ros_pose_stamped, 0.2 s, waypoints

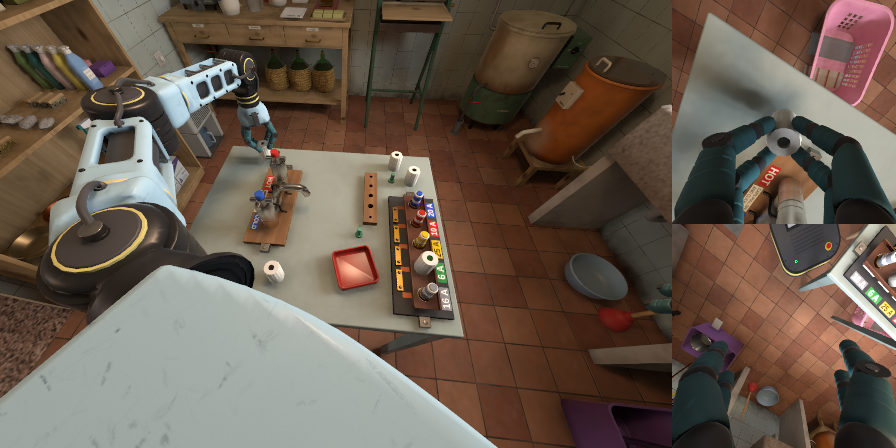R 388 -320 255, 0 0 -100, 38 93 0, 112, tips 19 -66 131, 19 66 131, -19 66 131, -19 -66 131. L 477 589 71, 0 0 -100, 87 -50 0, 15, tips 19 15 131, 19 -16 130, -19 -16 131, -19 15 130. Base. Head 35 57. Camera 111 41 542, 44 31 -84, 57 -82 0
right_pose: {position: {x: 0.3880, y: -0.3200, z: 0.2547}, orientation: {x: -0.192, y: -0.981, z: 0.001, w: 0.000}}
right_gripper: {position: 0.1117}
right_thumb: {thumb_x: 0.0186, thumb_y: -0.0659, thumb_z: 0.1312}
right_index: {index_x: 0.0186, index_y: 0.0657, index_z: 0.1312}
right_middle: {middle_x: -0.0186, middle_y: 0.0657, middle_z: 0.1312}
right_ring: {ring_x: -0.0186, ring_y: -0.0657, ring_z: 0.1312}
left_pose: {position: {x: 0.4770, y: 0.5891, z: 0.0715}, orientation: {x: -0.865, y: -0.502, z: 0.002, w: 0.001}}
left_gripper: {position: 0.0155}
left_thumb: {thumb_x: 0.0190, thumb_y: 0.0153, thumb_z: 0.1307}
left_index: {index_x: 0.0186, index_y: -0.0164, index_z: 0.1304}
left_middle: {middle_x: -0.0186, middle_y: -0.0158, middle_z: 0.1306}
left_ring: {ring_x: -0.0186, ring_y: 0.0155, ring_z: 0.1304}
base: {forward: 0.0000, left: 0.0000, turn_left: 0.000}
head: {pan: 0.610, tilt: 0.995}

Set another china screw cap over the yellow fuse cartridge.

right_pose: {position: {x: 0.3879, y: -0.3203, z: 0.2547}, orientation: {x: -0.189, y: -0.982, z: -0.002, w: 0.001}}
left_pose: {position: {x: 0.4763, y: 0.5886, z: 0.0925}, orientation: {x: -0.867, y: -0.498, z: 0.002, w: 0.001}}
left_gripper: {position: 0.0013}
left_thumb: {thumb_x: 0.0185, thumb_y: 0.0051, thumb_z: 0.1268}
left_index: {index_x: 0.0186, index_y: -0.0019, index_z: 0.1241}
left_middle: {middle_x: -0.0186, middle_y: 0.0006, middle_z: 0.1239}
left_ring: {ring_x: -0.0186, ring_y: 0.0013, ring_z: 0.1248}
base: {forward: 0.0010, left: -0.0004, turn_left: 0.000}
